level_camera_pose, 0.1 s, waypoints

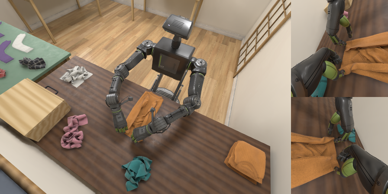R -104 834 323, -1 100 1, 40 1 -92, 27, tips 15 26 124, 21 68 126, 4 68 126, -13 69 122, -28 71 109. L 1 833 262, 0 100 -1, 99 0 15, 27, tips 15 -26 124, 21 -68 126, 4 -68 126, -12 -69 122, -28 -71 110. Base. Camera 886, 4 83 56, 100 -5 0
R474709331499600501540501408027t500500500i500500500m500500500r500500500l500500500 L500708316500600499599500515027t500500500i500500500m500500500r500500500l500500500 B500500500

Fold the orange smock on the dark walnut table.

R474713330500600500537500407027m500499499r500501500 L500713316502600500599498512027m500500499
